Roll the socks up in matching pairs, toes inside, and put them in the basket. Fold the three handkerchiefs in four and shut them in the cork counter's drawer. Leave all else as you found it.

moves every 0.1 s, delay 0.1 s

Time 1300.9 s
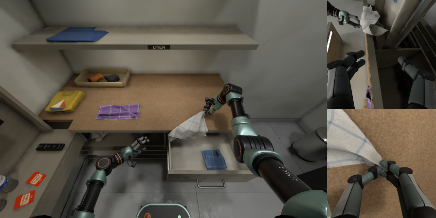C548 R572660392474593526508475597000t500494644i512504647m488500645e575605298 L471674337574527562479596482076t500547646i512454646m488454647e428633225 E500548

hold
L500499499
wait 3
R502499499 L499500500506504502500t500496500i500505500m500505500
R505499499 L497502500511507505500
R507499499 L496503501513508506500i500505500m500505500
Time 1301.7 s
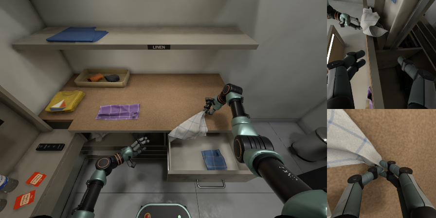C548 R573660392474593526508475597000t500494644i512504647m488500645e575605298 L471674337576526560476596488072t500546646i512456646m488456647e428633226 E500548

R507499499 L496503501513509506500t500496500i500504500m500505500
R507499499 L496502502513509506500t500496500i500503500
R506499499 L496502501513508506500t500499500m500501500
R506499499 L496502501513508505500t500493499i500506500m500506499
R506499499 L496502500513509505500t500498500i500502500m500502500
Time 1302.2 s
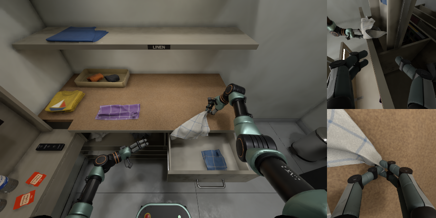C548 R577660392474593526508475597000t500494644i512504647m488500645e577603298 L469676338582520553466592518061t500540646i512462646m488462647e424633233 E500548

R507498499 L496502501513509506500t500493499i500505499m500505499
R506498499 L497502501513508506500t500501500i500498500m500498500
R506499499 L497502501513508506500t500502500
R507499499 L496502501513508506500
R507499499 L496502501513508506500
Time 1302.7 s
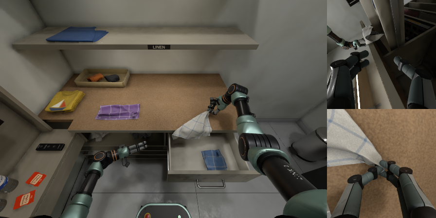C548 R580660392474593526508475597000t500494644i512504647m488500645e579602299 L467678338588518544461581544059t500539645i512463646m488463646e422633240 E500548

R506498499 L497502501512508505500
L498501500507505503500
R501499499
hold
L500499499500500500500
